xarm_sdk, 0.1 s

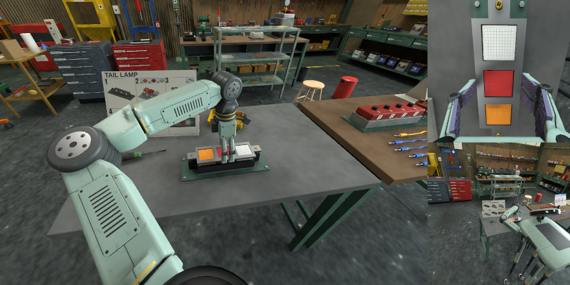R 685 -102 77, 0 -3 -100, -100 -6 0, 84. Base. Head -7 40. Camera 241 -10 496, 76 -9 -64, -11 -99 0
arm.set_servo_cartesian([685.2, -102.1, 76.7, -179.8, -1.8, -86.8])
arm.set_gripper_position(593)
base.move(0.0, 0.0, 0.0)
head.move(-6.6, 40.1)

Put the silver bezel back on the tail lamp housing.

arm.set_servo_cartesian([685.2, -102.1, 68.7, -179.9, -2.3, -86.8])
arm.set_gripper_position(548)
